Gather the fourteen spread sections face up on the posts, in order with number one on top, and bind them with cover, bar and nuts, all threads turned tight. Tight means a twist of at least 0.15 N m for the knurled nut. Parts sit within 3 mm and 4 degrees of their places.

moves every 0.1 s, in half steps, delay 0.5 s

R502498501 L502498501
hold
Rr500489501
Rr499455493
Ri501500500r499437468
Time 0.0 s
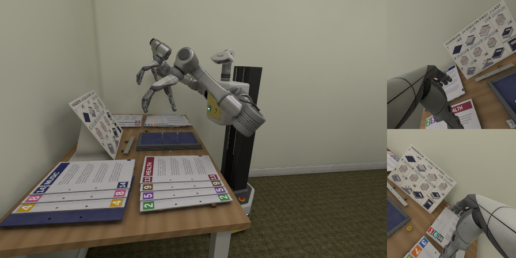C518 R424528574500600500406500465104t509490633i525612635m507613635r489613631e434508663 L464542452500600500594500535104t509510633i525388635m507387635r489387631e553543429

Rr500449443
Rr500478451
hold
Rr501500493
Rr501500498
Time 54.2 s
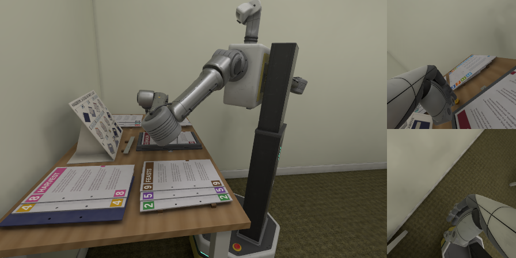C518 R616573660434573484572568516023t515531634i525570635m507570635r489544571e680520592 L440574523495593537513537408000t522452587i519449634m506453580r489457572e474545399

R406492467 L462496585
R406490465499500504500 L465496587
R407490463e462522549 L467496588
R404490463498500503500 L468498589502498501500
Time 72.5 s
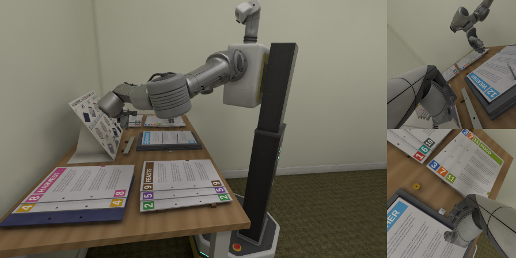C518 R466580547510576436490565576023t515531634i525570635m506570635r489544571e524533621 L417574478495593537513537408000t522453587i519449634m506453580r489457572e482517377

R519490553497526498500 L498496607
R518490555498526499500 L498498607503502502500
R518490555498528499500 L499500608
R517492554498528499500e541504522 L499502608
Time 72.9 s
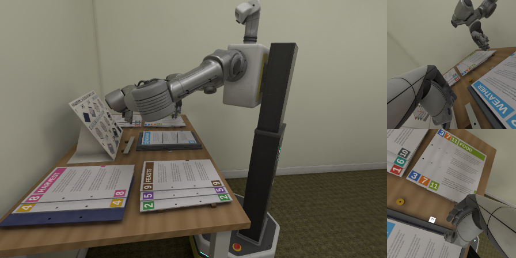C518 R469575558497576435506565575023t515531634i525570635m506570635r489544571e532533629 L415573501496593538511538408000t522453587i519449634m506453580r489457572e469523389

R517492554497528500500 L499504608500502503500
R518494555497528500500 L502506608
R518496555498526499500 L503506606502502501500
R518496555498526499500 L502506605
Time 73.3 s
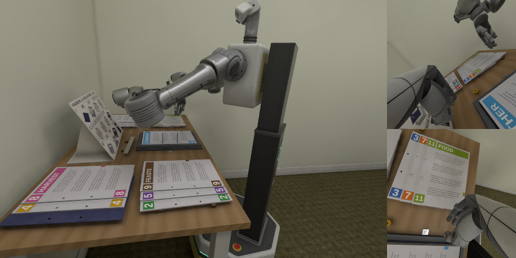C518 R472573570484575435523567571023t515531634i525570635m506570635r489544571e541532636 L414573524497592539510539408000t522453587i519449634m506453580r489457572e460534405

R519496553498528499500 L502510605
R518498555499528502500 L503514606502502501500
R518500555499528502500 L503516606
R517504554498528499500 L504520602
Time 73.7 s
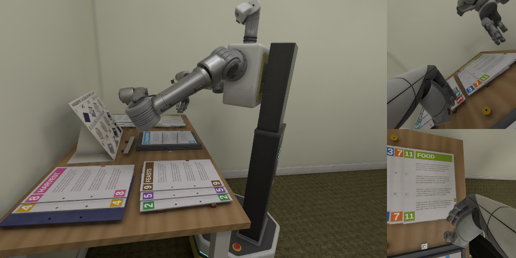C518 R475572582470573439538568563023t515531634i525570635m506570635r489544571e551532641 L413575547497592539508539408000t522453587i519449634m506453580r489457572e453543426

R518510552498528499500 L505526601500500503500
R516518548499526502500e539510505 L506536596502502501500
R515528542499522502500e536516500 L505546588
R511532531500516500500 L503554561502500501500
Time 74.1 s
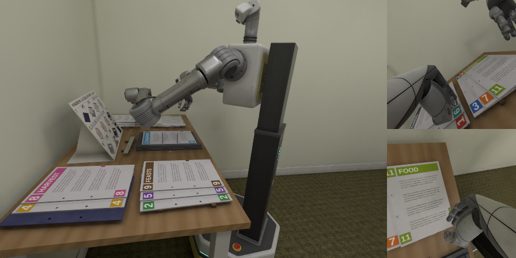C518 R477571593460573444549568554023t515531634i525570635m506570635r489544571e561531645 L413577568498592539507539408000t522453587i519449634m506453580r489457572e450547448

R508530516500508500500 L504554531
R503518502500504500500 L503544510
R501504498 L503530500
L502522497
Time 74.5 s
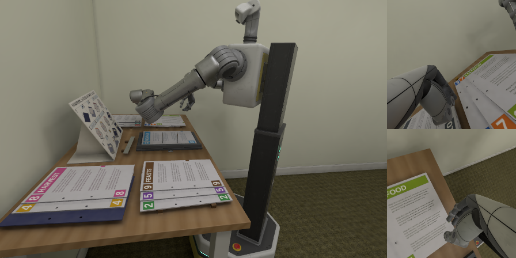C518 R481574607448572454560569541023t515531634i525570635m506570635r489544571e570531648 L414584593499592540505540408000t522453587i519449634m506453580r489457572e450548470

L502518497
L502516497
L502520497i500499500
hold
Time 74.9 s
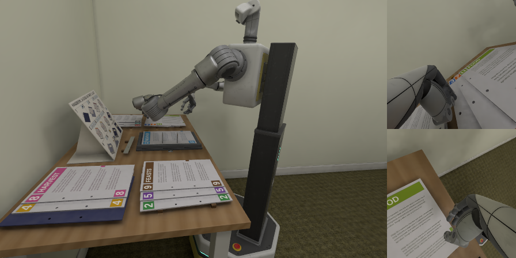C518 R482580612444571458563570535023t515531634i525570635m506570635r489544571e574534647 L414595602499592540505540409000t522453587i519449634m506453580r489457572e453549481

hold
L502506497
Li500499500
R500498497
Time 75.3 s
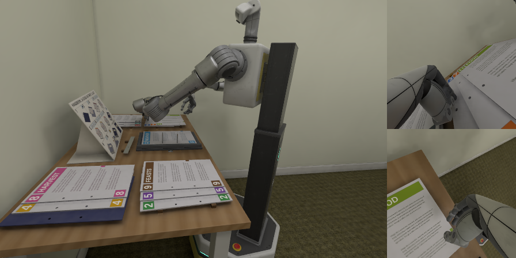C518 R482580612444572458563570535023t515531634i525570635m506570635r489544571e575534647 L414598602498591541505541409000t522453587i519449634m506453580r489457572e454550481

hold
hold
Li499498501
hold
Li499496501
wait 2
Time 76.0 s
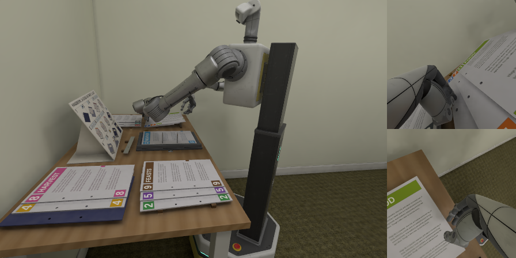C518 R482580612444572458563570535023t515531634i525570635m506570635r489544571e574534647 L414600602498591541505541409000t522453587i519450634m506453580r489457572e455550482

R500500497 Li499496501
hold
R500498497 Li499495501
R500498497
Li499494502
hold
R501508498 Li499495501
R504524498
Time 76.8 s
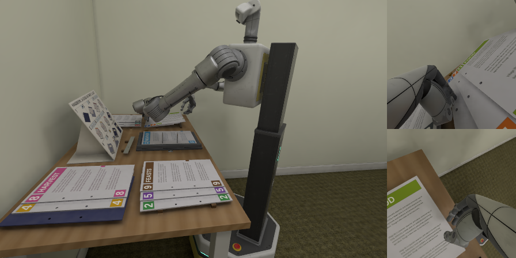C518 R482580612444572458563570535023t515531634i525570635m506570635r489544571e574534647 L414600602498591541505541409000t522453587i519449634m506453580r489457572e455550482

R504538498502500501500
R504542498 Li499494502
R500536497 Li500500501
R492528497 Li500501500
R484518495 Li501504499
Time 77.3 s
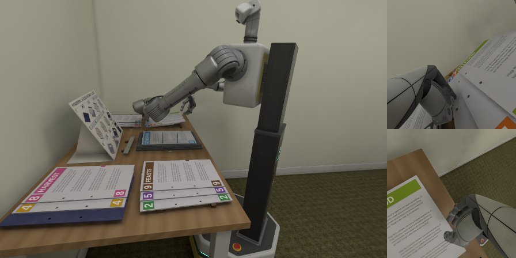C518 R482582612444572458563570535023t515531634i525570635m506570635r489544571e574534647 L414600602498591541505541409000t522453587i518446635m506453580r489457572e455550482

R475508493 Li501504499
R473502492t500502500i500497500m500497500 Li500503499
R475496493500500503500t501504500i500496500m500495500 Li500504499
R481490495495500506500i500495500 Li501505498
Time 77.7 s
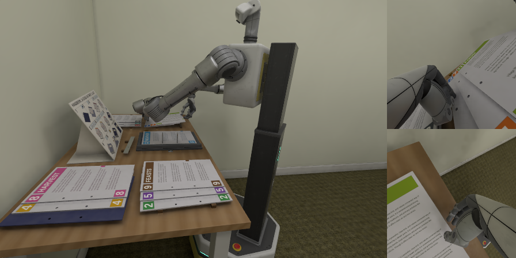C518 R482590611444571458562570536023t515531634i525570635m506570635r489544571e576538645 L414600602498591541505541409000t522453587i518443636m506453580r489457572e455550482

R492480497491502511500t500503500i500501500m500495500 Li501505498
R500476500489502514500t500503500i500502500m500495500 Li501504499
R502480501489502514500m500495500
R500484500488502516500t500503500m500500499 L505498496
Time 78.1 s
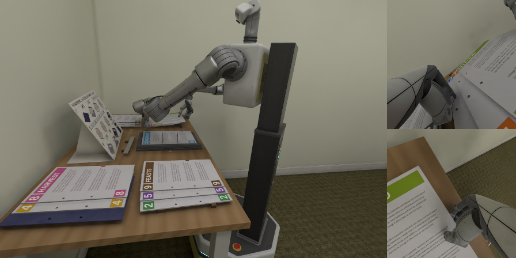C518 R477593611444572458562570536022t515531634i525570635m506569635r489544571e571539644 L414600602498591541505541409000t522453587i518444636m506453580r489457572e455550482

R500486500488502516500t500503500 L504490498i501507497
R502488501488502516500t500503500 L502482497i501507497
R502488501488502516500t500503501e527520491 L504478495i501507498
R501488498489502514500t500503501m500499500 L502472491
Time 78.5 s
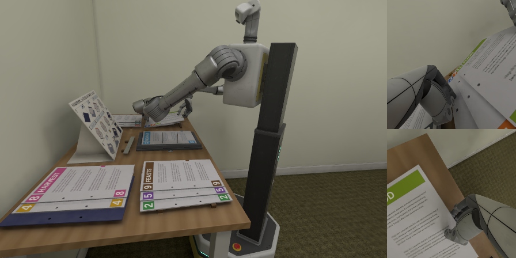C518 R475589610438564454556577530014t516536634i525569635m506563636r489544571e573540644 L414600602498591541505541409000t522453587i518445636m506453580r489457572e455550482

R501488498489504514500t501504500 L500460487
R500488500488504516500t501506500 L499448472i499496501
R501490498488502516500t501510496i499495498m500494497r500500499 L498438450i499497501
R501490498488502516500t502522490i498488496m499487494r500500497 L498440428500500500500i499496502
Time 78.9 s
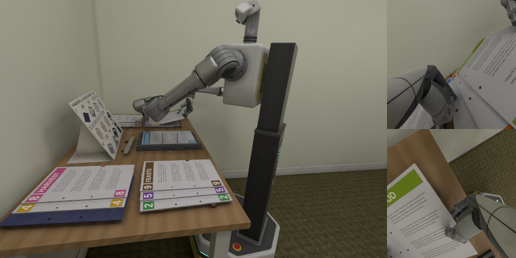C518 R474586611431552450548585522012t517539634i526569635m507566636r489544571e580542643 L414597602498591540505540409000t522453587i519450634m506453580r489457572e454550481

R500490497488504516500t504532480i498482493m499481490r500500497 L497452409500498500500
R500490500488504516500t504533479i498483493m499480489r500500497 L497464399
R500490500489502514500t504532480r500500497 L497474396
R498480499489502514500t504532481m498481490r500500497 L497480394498500499500
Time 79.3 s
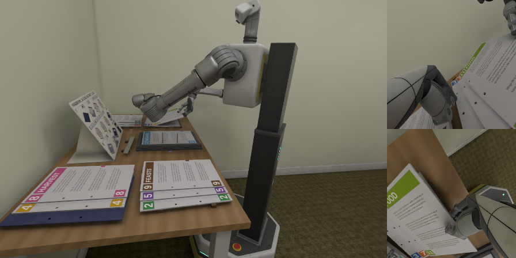C518 R474583611424539448539591513006t518545635i525569635m507566636r489544571e586545642 L414588598498592540505540409000t522453587i519451633m506453580r489457572e452549477

R499464494490498513500t504532481r500500497 L497484394
R497448488494490511500t504532481r500501497 L500484393500500497500
R494438475499480507500t504533480i497484494r500501497 L500488393500498497500
R489444466499472507500t504533480r500501497 L500490393
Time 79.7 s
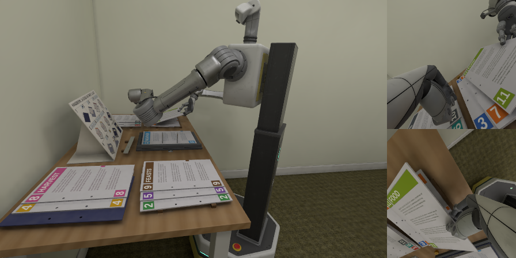C518 R473581611420526446528596504000t519550632i526564634m509563634r489544567e592549639 L413578578496591540506540409000t522453587i519450634m506453580r489457572e450548458

R487462462501466508500t504533480r500501498 L499492390498500499500
R488478457500464510500t504533480r500501499 L501494392498500499500
R488486457500464510500t505533480r500501499 L502494393
R489492456500464510500t505533480 L502494393498498499500
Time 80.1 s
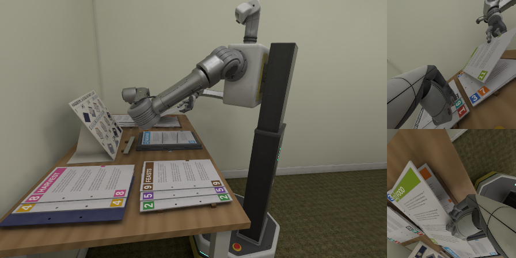C518 R473572609421516441521598499000t518549632i526564634m511563634r489545563e593550638 L412575556496592540507540409000t522453587i519450634m506453580r489457572e451545436

R489496456498464509500t505533480 L501496392
R489498456498464509500t505532480 L504498391
R490500454498464509500t505532480i497483493 L504498391
R490502454498464509500t505533480m495481490 L504500394498498499500
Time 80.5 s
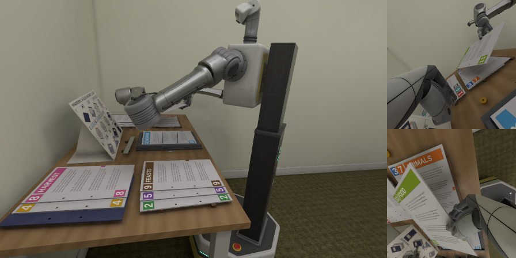C518 R471565600437513423515599504000t519549632i525564634m510563634r489546561e585548640 L412574532496592539508539408000t522453587i519450634m506453580r489457572e456538415

R488504453497464510500t505533480e440510476 L507500394
R488506453495464509500t505533480e440510473 L507500394
R490506451497466508500t505533480m497483491e440504473 L507500394498498499500
R490504451497466508500t505533480 L508502395
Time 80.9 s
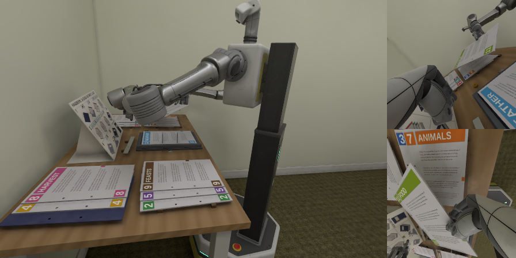C518 R469564590460509409507600507000t518549632i525564634m510563634r489546560e574549638 L412573509495592539509539408000t522453587i519450634m506453580r489457572e464528397

R491506453497464508500t505533481i499482493m499484492 L508504395
R491510453495464506500t505533480m501487493 L509502408500500497500
R490510451495466506500t505533480 L507500427
R490510451495466506500t505533480m498484491 L505500451498498499500
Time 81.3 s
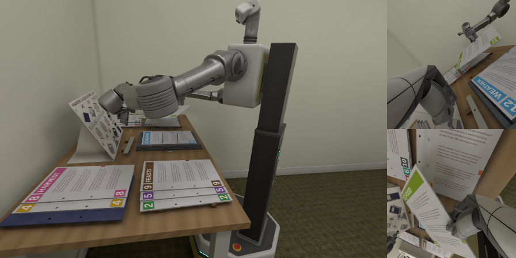C518 R467565579486505401500600505000t518549632i524565634m508562634r489546560e562551633 L413573486495592538511539408000t522453587i519450634m506453580r489457572e474519384

R490512451495464506500t505533480i497483493 L504500478
R490516451494464505500t505533480
R490520451494466505500t505533480m495483490
R492526458496470505500t505533480m495482490
